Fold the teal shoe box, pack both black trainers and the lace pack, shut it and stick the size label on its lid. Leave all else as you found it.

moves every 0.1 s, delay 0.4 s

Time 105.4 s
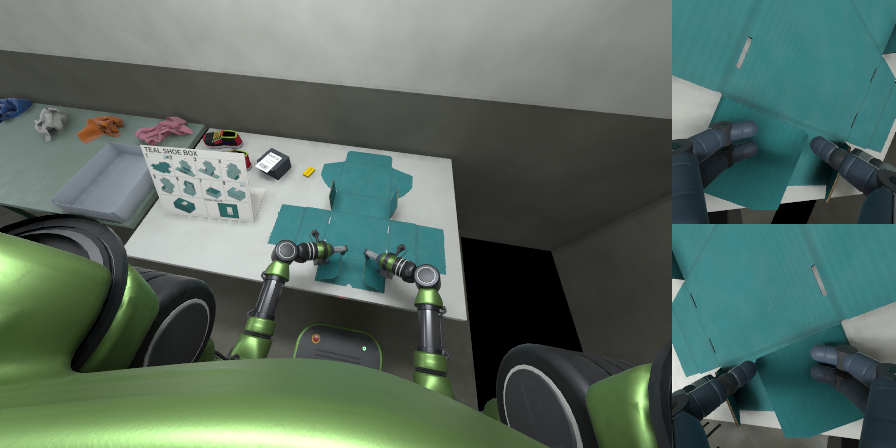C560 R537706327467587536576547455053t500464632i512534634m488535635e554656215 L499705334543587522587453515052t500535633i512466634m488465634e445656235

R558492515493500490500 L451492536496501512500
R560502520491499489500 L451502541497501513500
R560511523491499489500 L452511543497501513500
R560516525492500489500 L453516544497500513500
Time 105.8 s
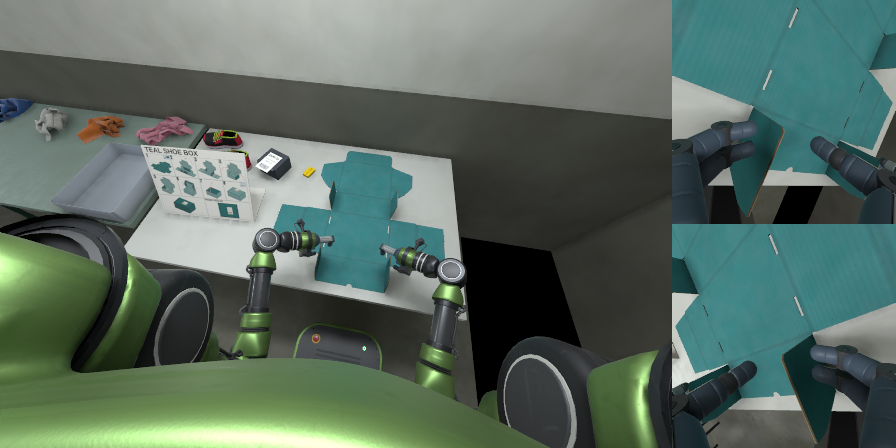C560 R551694327469589534577545455053t500464632i512534634m488535634e551657219 L486694339541589521588456515053t500535633i512466634m488465634e449657237

R560520525494500490500 L453519544497500512500
R559521524494500490500 L454521544498500512500
R559522524494500490500 L454522544498500511500
R558522524494500490500 L455522543498500511500
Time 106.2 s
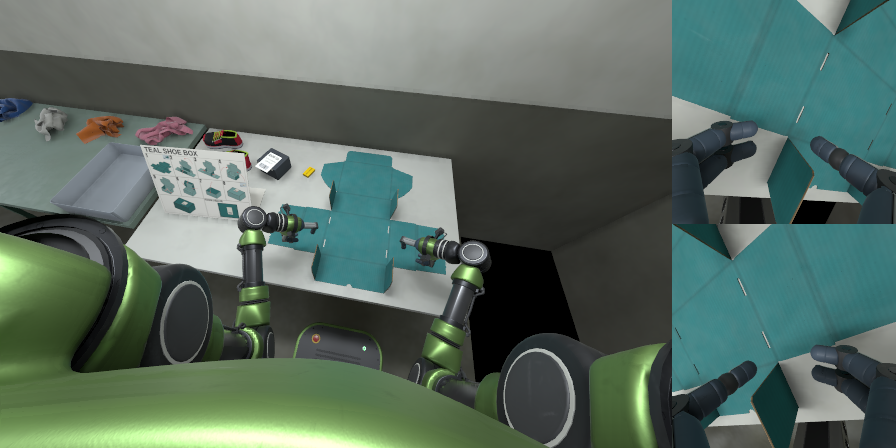C560 R572695333479595525582531452053t500464632i512534634m488535634e556659233 L469695352528595517594469516052t500535633i512466634m488465634e449659253

R554523523495500491500 L457523540498500510500
R549525520496500492500 L461525535498500509500
R538526514497500495500 L470526527
R527525509498500497500 L478526518500500504500
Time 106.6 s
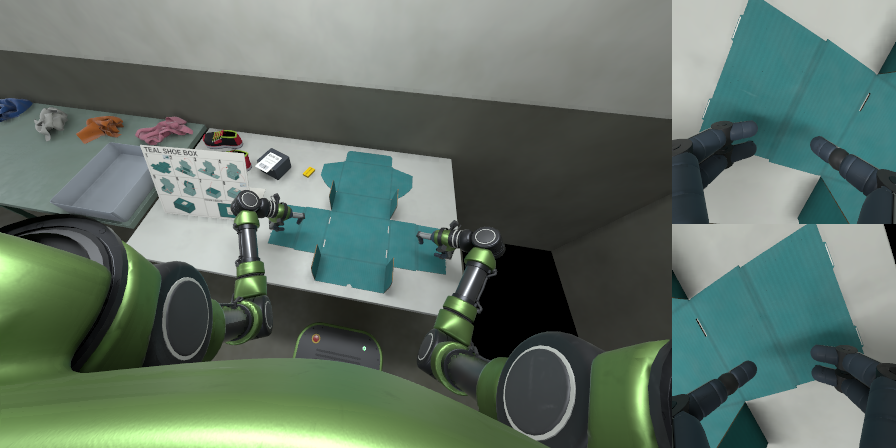C560 R592703342490598518585518450053t500464632i512534634m488535634e565658249 L452702367515598513597483516052t500535633i512466634m488465634e446658270

R515522504 L488522509
R506517501 L494517503
R501512500 L499512500
R500507499 L500508500
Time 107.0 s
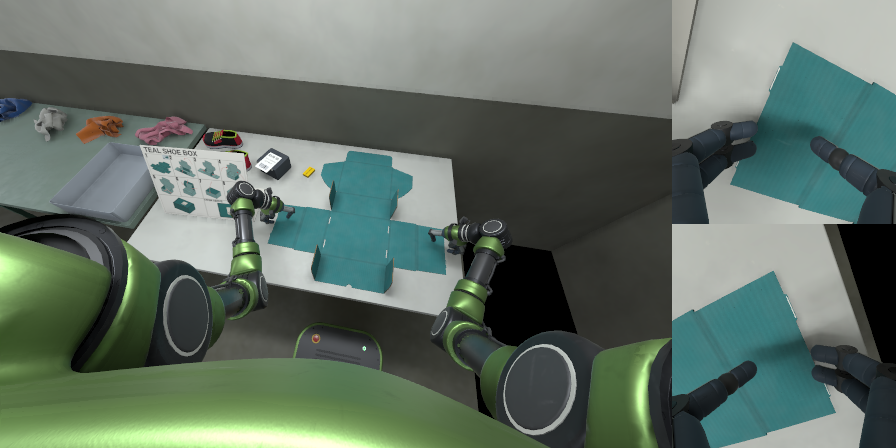C560 R609712348498599513586508450053t500464632i512534634m488535634e575654260 L439711379506599511598492517052t500535633i512466634m488465634e441654285

hold
R499502499
hold
hold
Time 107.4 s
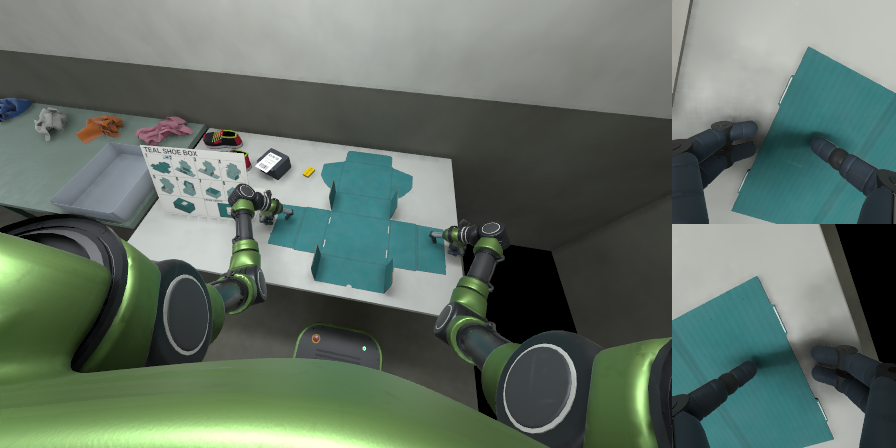C560 R611718349498599512586507450053t500464632i512534634m488535634e577652264 L437718380505599511598493517052t500535633i512466634m488465634e440652288

R498501500 L502501499
R497501500 L503501499
R494501500m500500502 L506501499
R492501500 L507501500
R490502500 L507500500
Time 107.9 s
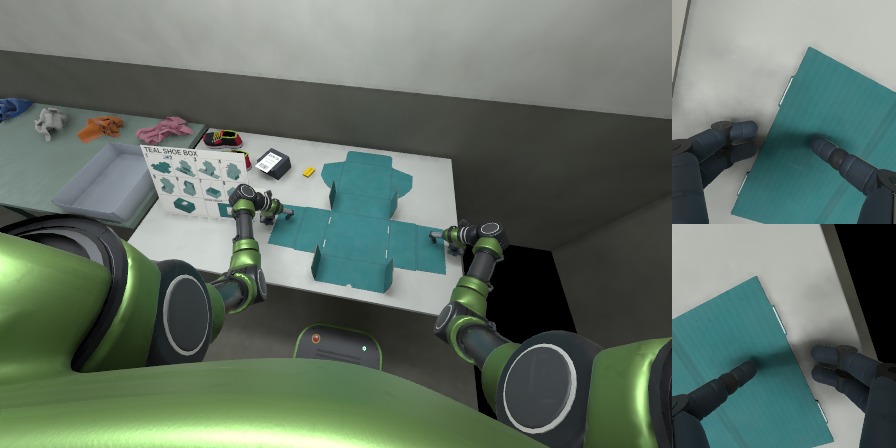C560 R612718349499599512586507450053t500464632i512534634m488534633e577652264 L437718381505599511598494517052t500535633i512466634m488466633e440652289

R491502500501501500500 L506498500
R492500499 L504496499
R494498499m500498502 L503493499
R496495498500500501500 L502490499m500502500
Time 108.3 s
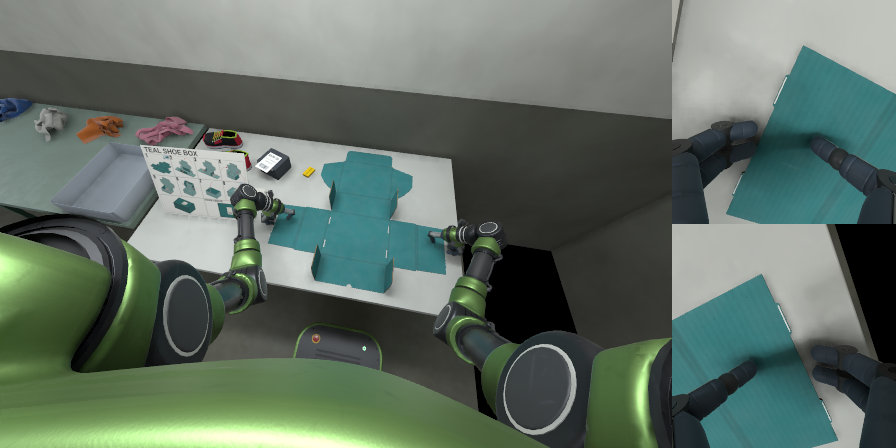C560 R610718350499599512586507450053t500464632i512534634m488535633e577652264 L439718381504599511598494516053t500535633i512466634m488465633e440652289

R497493498 L501487499m500503499
R498490498m500495499 L502487498m500504499
R498488499m500494498 L502486498m500505499
R497487499 L503486498m500506498
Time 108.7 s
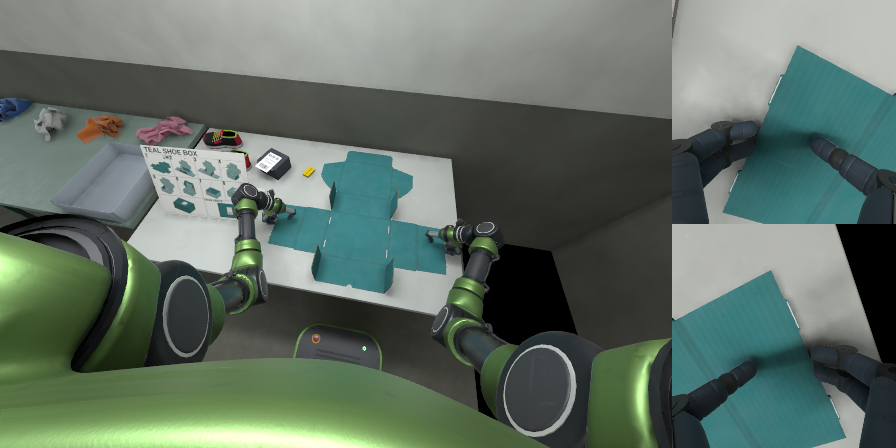C560 R608717350500599513586507449054t500464632i512534634m488537635e575653263 L440717381505599511598493516054t500535633i512466634m488463635e441652288

R496486500m500493498 L504484498
R495485500m500492497 L505484498m500507498
R495484500m500491497 L507483497m500508498
R493483500m500490497 L509482497m500509498
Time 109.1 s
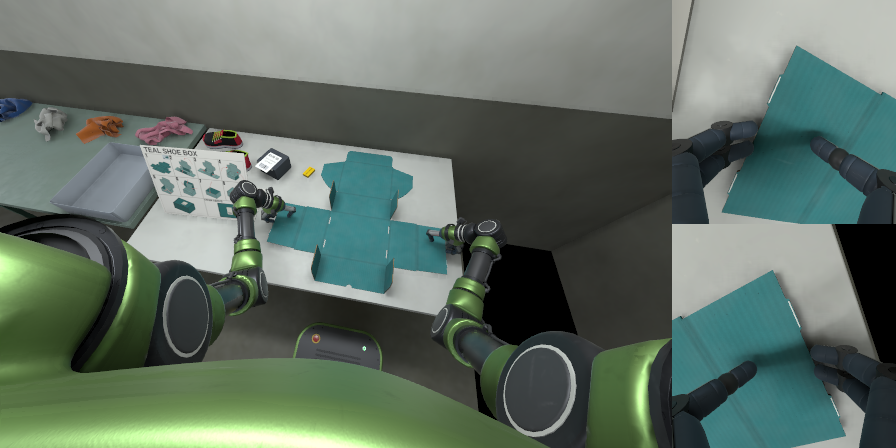C560 R608714350499599513586507450054t500464632i512534634m488538636e575653262 L440712381505599512598493516054t500535633i512466634m488462635e441653288

R492482500m500490497 L510482497
R490482501m500489497 L512482496m500511497
R488482501m500488496 L513483496m500512497
R487482501m500487496 L515483496
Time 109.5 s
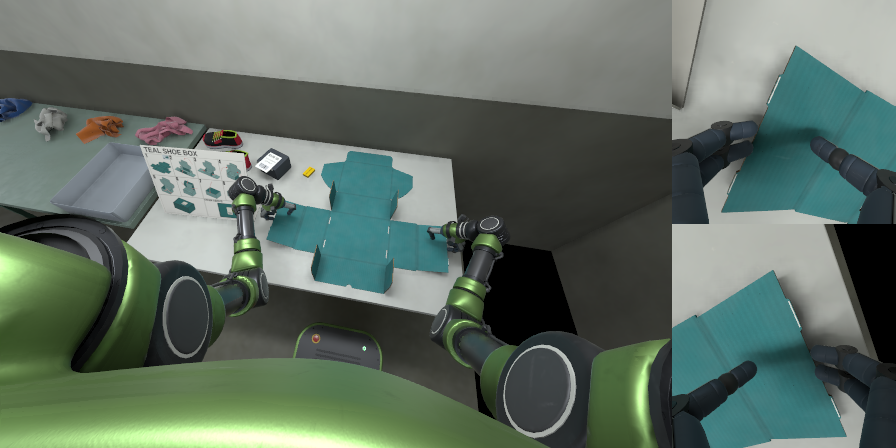C560 R607710350499599513586507450055t500464632i512534634m488538635e575653262 L442707381505599512598493516054t500535633i512466634m488462635e441653287

R486483502 L515484496m500512497
R485484502m500488497 L515486497m500512498
R484485502m500488498 L514488497
R484487502m500488498 L508490498500500497500
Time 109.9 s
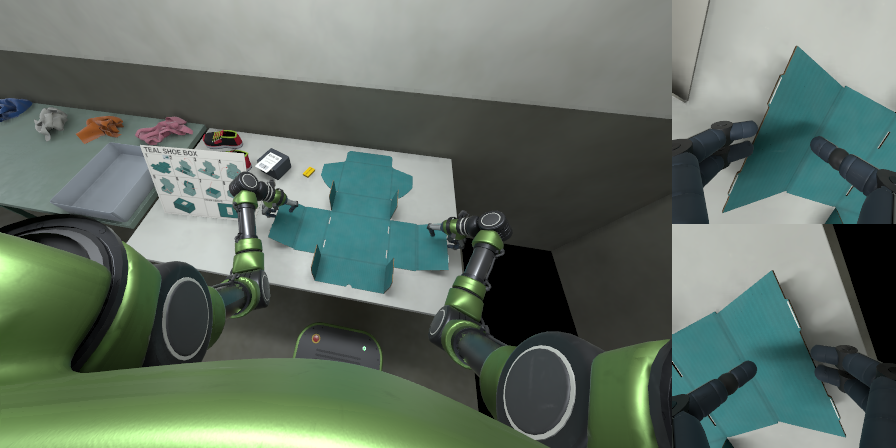C560 R604703350500599513586507450054t500464632i512534634m488537634e574654262 L445701380504599512598494516054t500535633i512466634m488463634e442653286

R485489502 L501492499501500495500
R492491501501501502500 L489496501502500491500
R502492499503501504500m500499501 L478501503502500488500m500499501
R514495495505500508500m500507502 L471511504503500484500m500493502
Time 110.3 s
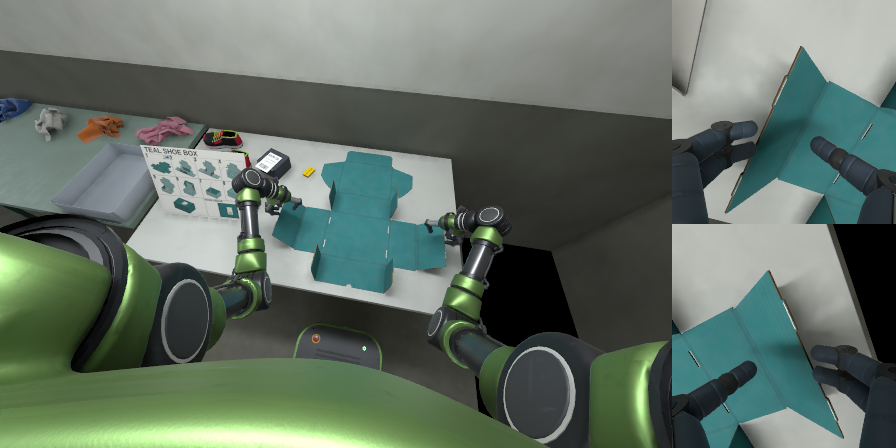C560 R600698352500599513586507450053t500464632i512534634m488535633e572654262 L449695380504599511598494516052t500535633i512466634m488466633e443654286

R523501493507500512500m500509502 L470521504503500482500m500492502
R528512493508500514500 L474531503503499484500m500494501
R529523493509500515500 L479536502502499487500
R525532494508500513500 L487537502501500492500
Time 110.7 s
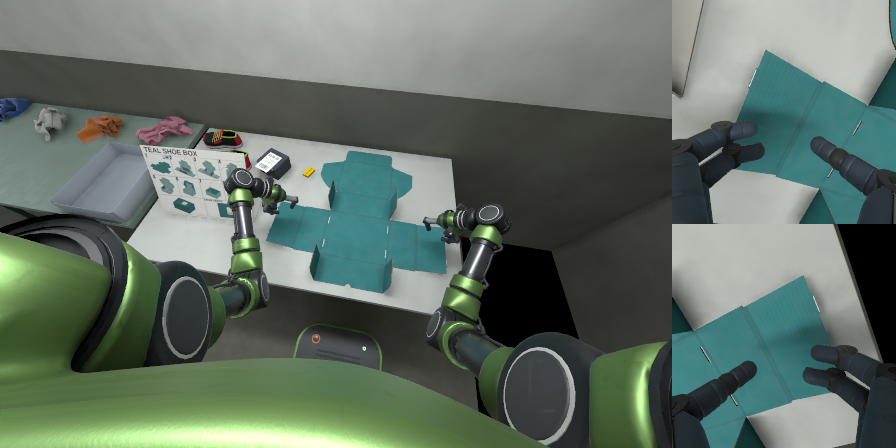C560 R598695351497599514586510449049t500464632i512534634m488526632e572654261 L446695380515598513597483516049t500535633i512466634m488473632e442653286

R520535495507500511500m500501501 L493535500501500496500
R512536496504500507500 L497527500
R506534497 L499520498
R502527498501500501500 L500510499
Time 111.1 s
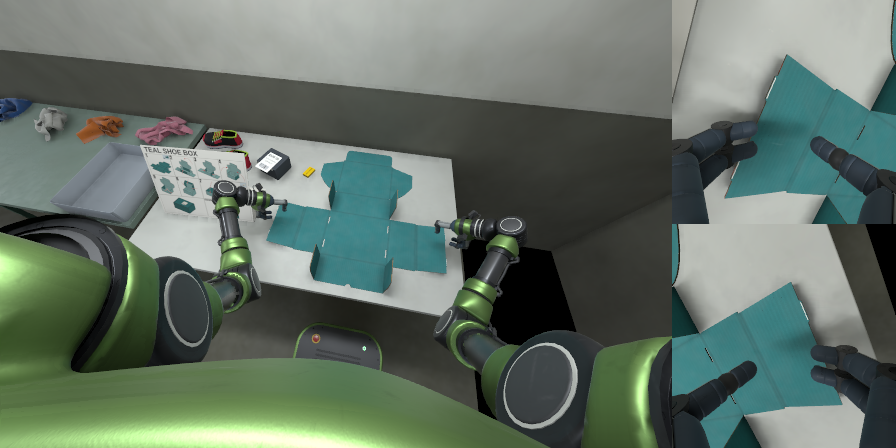C560 R607699350481595523583529451053t500464632i512534634m488534633e577653261 L438705381533593516592465516052t500535633i512466634m488466634e436652289

R500519499
R500510499
hold
hold
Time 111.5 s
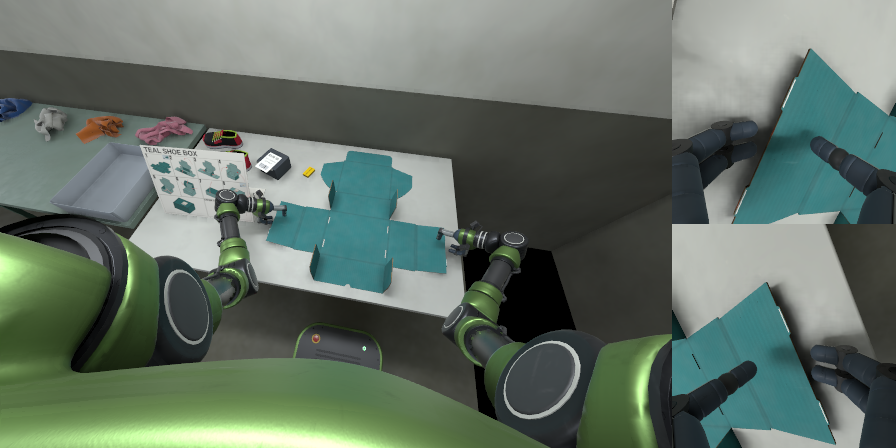C560 R611712349473592528580538453053t500464632i512534634m488535634e582651263 L436715381535592516591463515052t500535633i512466634m488466634e433650292

hold
hold
hold
hold
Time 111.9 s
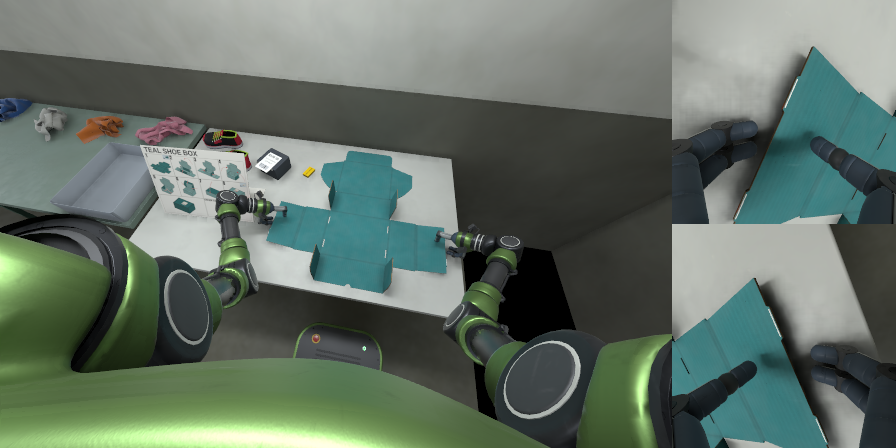C560 R611715349473592528580538453053t500464632i512534634m488534634e583651263 L437715381535592517592463515052t500535633i512466634m488466634e433650292

R499499499 L499499499
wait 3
R497499499 L503499499
R494499500 L506499498
R488499500500501500500 L511497498
R484498501 L514494497500501500500
R481493501 L517488497
R481487502 L518481496
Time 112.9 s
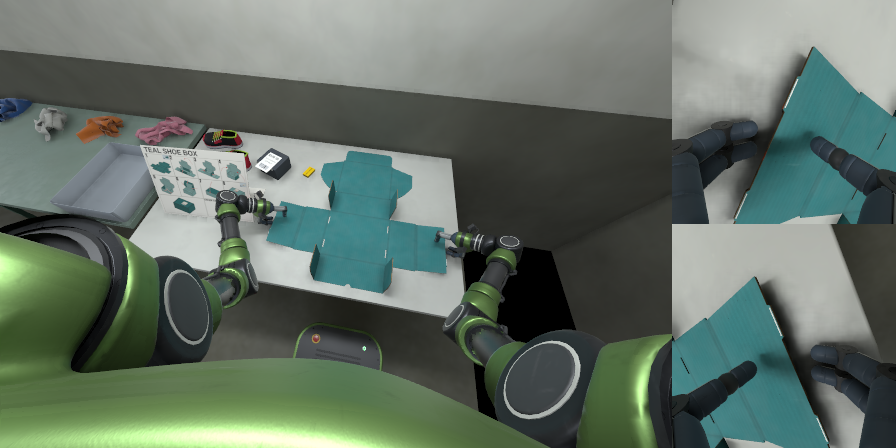C560 R610715349473592528580538453053t500464632i512534634m488535634e583651263 L437715381535592516592463515052t500535633i512466634m488466634e433650292

R480478503 L521474496
R478472503 L523470495
R475468504 L527469494
R471469504 L530471493
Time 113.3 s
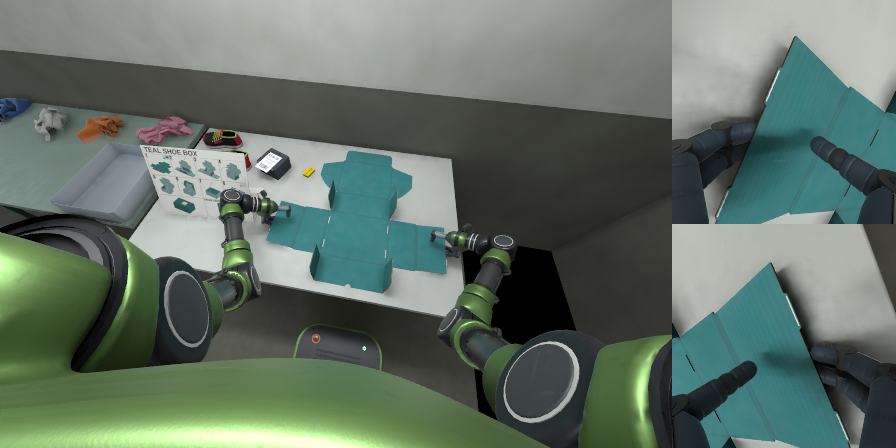C560 R605714349473592528579538452053t500464632i512534634m488535634e579653261 L442713381535592516592463515052t500535633i512466634m488466634e435651290

R467473505 L533477492
R465478506m500499499 L535482492
R465484506m500498499 L533487492m500502500
R467489506m500496499 L529491493
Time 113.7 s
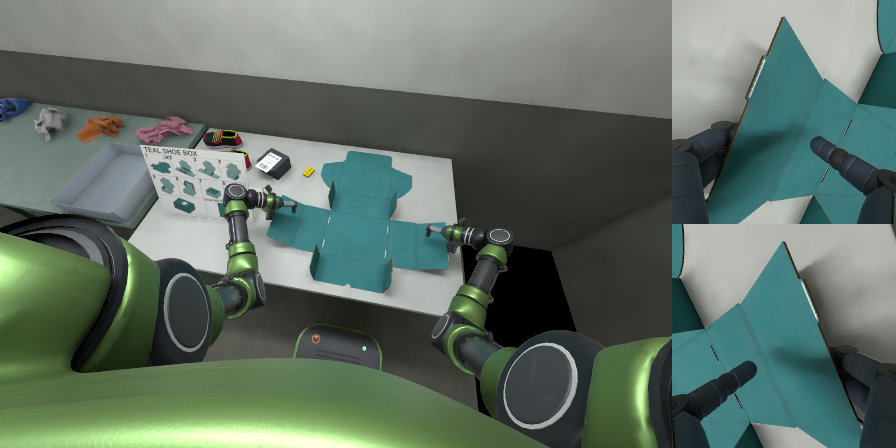C560 R597705351473592528580537452053t500464632i512534634m488535634e575654258 L450703379535592516592463515053t500535633i512466634m488465634e439653286

R473494504m500495499 L521495495m500504499
R482496503m500494499 Lm500505499
R495500500 L498501499m500506499
R508503498m500494500 L486504501
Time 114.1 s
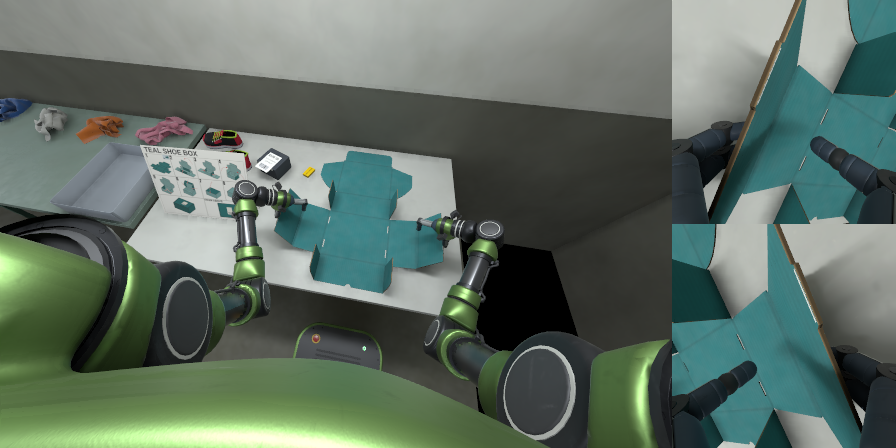C560 R586698353474592528580537452055t500464632i512534634m488538634e570656256 L461697377534593516592463514054t500535633i512466634m488463634e443655281

R522507495m500494500 L474508504m500506500
R533509493m500494500 L464511507
R540512491m500497500 L459513508
R543514491 L457515507
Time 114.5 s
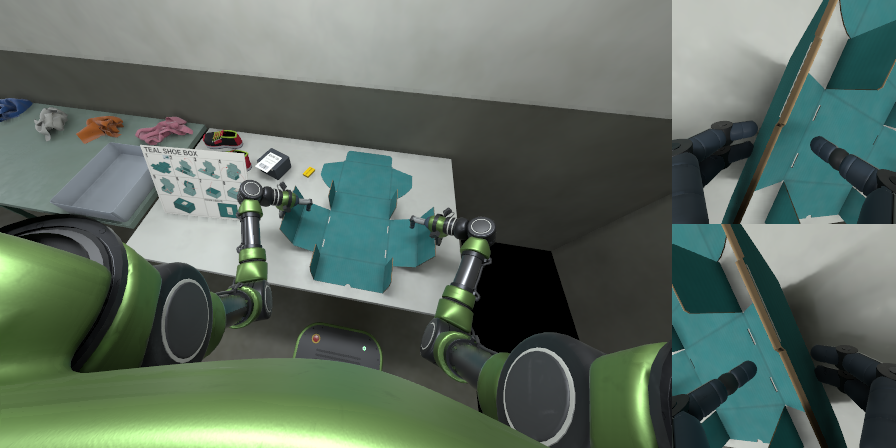C560 R581696354473592528580537453054t500464632i512534634m488536633e568656255 L464696377535592516592463514053t500535633i512466634m488464633e444655280

R544516490m500500501 L457515507m500500501
R543513491m500501501 L459512507m500499500
R537505491m500502501 L465502506m500498500
R527493493m500503500 L475490504m500498500
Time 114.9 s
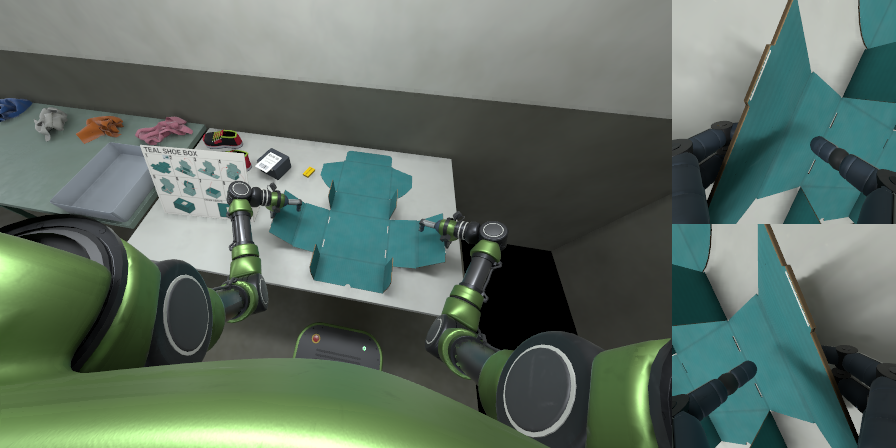C560 R592700352473592528579538453051t500464632i512534634m488531633e571655256 L453700379535592516592462514051t500535633i512466634m488468633e441654283

R510477497499500498500 L492475500500500502500m500498500
R492465501498500497500 L509464498500500504500
R475458504497500495500 L526459494499500506500
R465460506496500494500 L535461493499500507500
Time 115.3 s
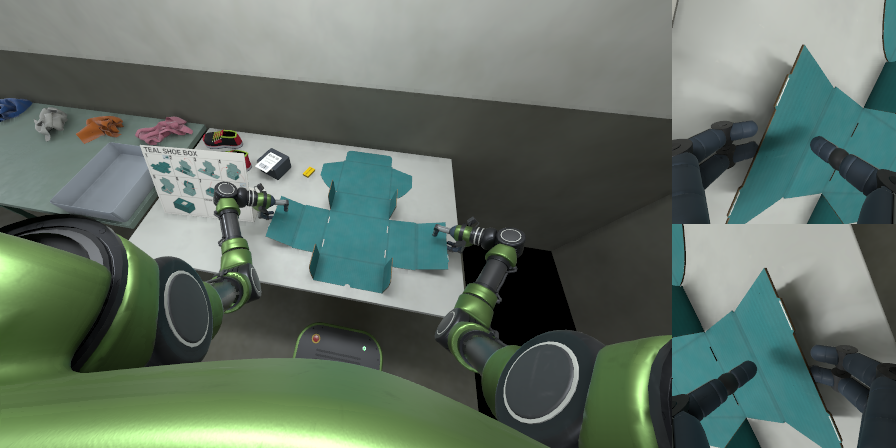C560 R606704349473592528579538453052t500464632i512534634m488532634e578653260 L439703381535592516592462514051t500535633i512466634m488467634e436652289

R466467506497500494500 L534469492499500506500
R474477505497500495500 L526477494499500505500
R485487502 L515487496
hold
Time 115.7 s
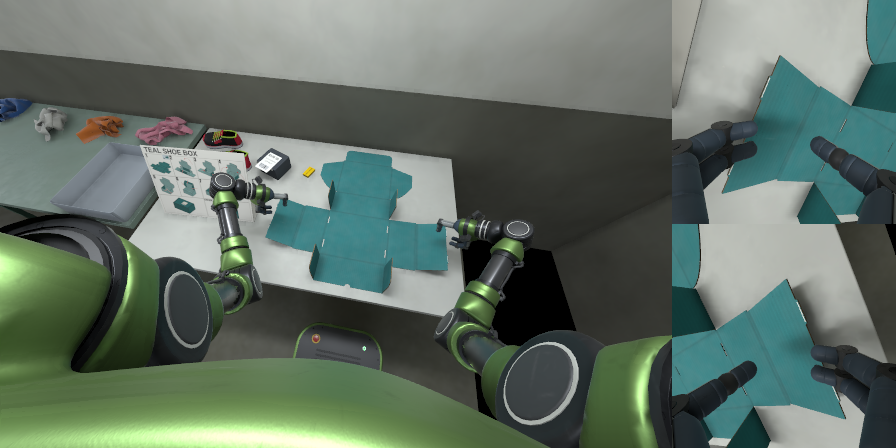C560 R603693350477594526581534452053t500464632i512534634m488534634e577654260 L442692381531594516593467515052t500535633i512466634m488466634e436652288

hold
hold
Lt500501500i500499500
Lt500506504i500495504m500495504
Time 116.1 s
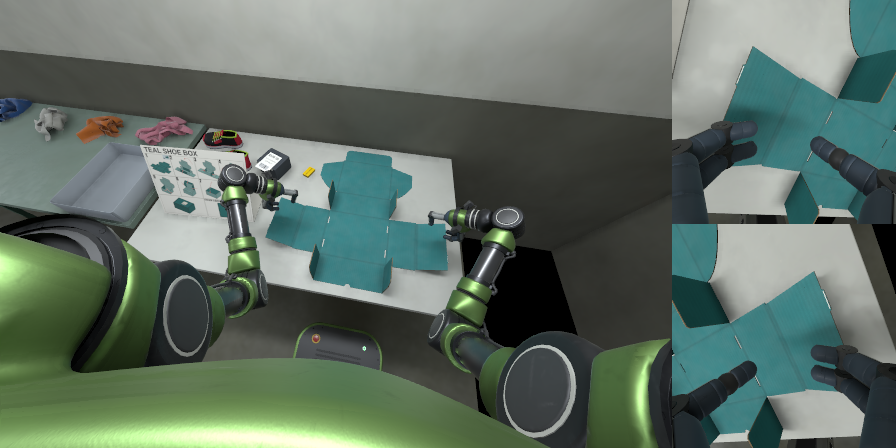C560 R595685351482596523583527451053t500464632i512534634m488534634e573654259 L451685379525596515595473515052t500535633i512466634m488466634e441653286

Lt500519511i500482511m500482511
Lt500531513i500472513m500472513
Lt500532508i500468508m500468508
Lt500520503i500480503m500480504
Lt500511499i500489499m500490500
Li500495499m500495499
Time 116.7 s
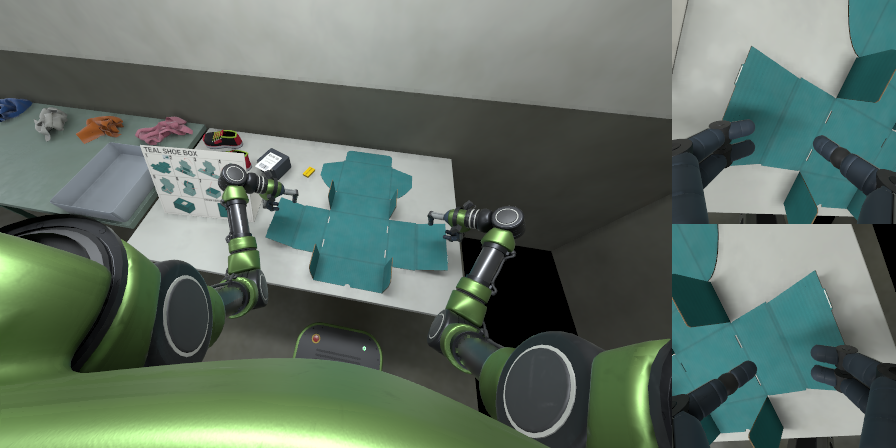C560 R595685351482596523582528451053t500464632i512534634m488534634e573655259 L451684379525596514595473515065t500542638i512460639m488460638e441653286

Lm500497499
Rt500500501 Li500498500
Rt500495505i500505504m500505504 Lm500499500
Rt500482512i500517511m500518511
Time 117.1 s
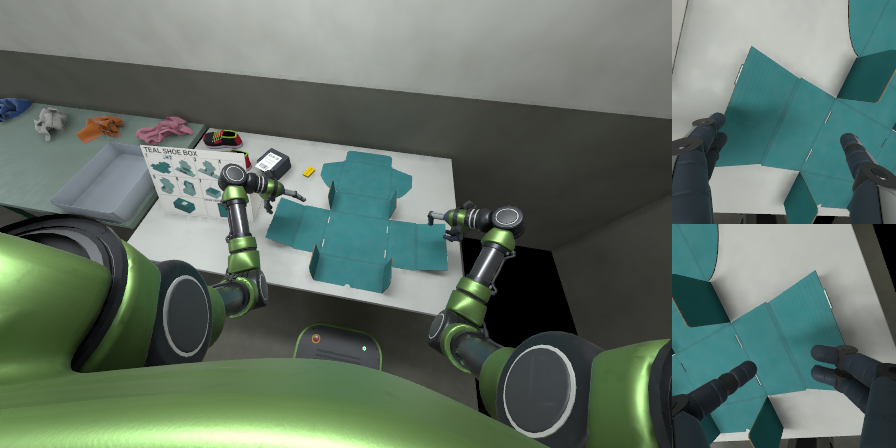C560 R595685351482596523582528451053t500464632i512534634m488534634e573655259 L451684379525596515595473515126t500574646i512428647m488429647e441653286

Rt500469513i500528513m500528513
Rt500468508i500532508m500532508
Rt500480502i500520503m500520503
Rt500489499i500510500m500511500
Ri500505500m500505500
